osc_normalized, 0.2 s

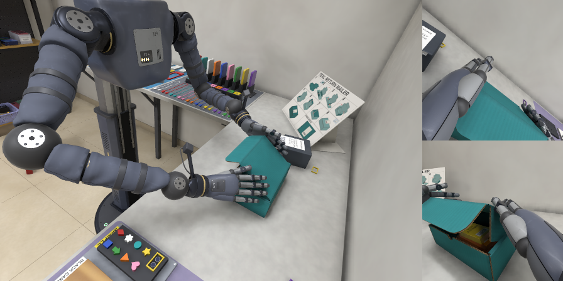R 559 -86 920, 5 79 -61, 91 22 36, 28, tips 55 103 76, 27 143 97, 5 149 108, -18 145 98, -40 123 85. L 572 56 983, 40 -89 -23, -89 -44 15, 30, tips 56 -103 75, 27 -143 97, 5 -154 102, -18 -146 96, -40 -124 84. Base. Camera 709 -591 1414, -38 74 -56, 85 52 12

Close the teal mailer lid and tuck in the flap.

[0.002, 0.001, -0.002, 0.000, 0.000, 0.000, 0.38, 0.012, 0.001, -0.007, 0.000, 0.000, 0.000, 0.000, 0.023, -0.023, 0.000, 0.000, 0.000, 0.000, 0.000, 0.000, 0.000, 0.000, 0.000, 0.000, 0.000, 0.000, 0.37, 0.000, 0.000, 0.000, 0.000, 0.000, 0.000, 0.000, 0.000, 0.000, 0.001, 0.002, 0.007, 0.000, 0.000, 0.000, 0.000, 0.000, 0.000]
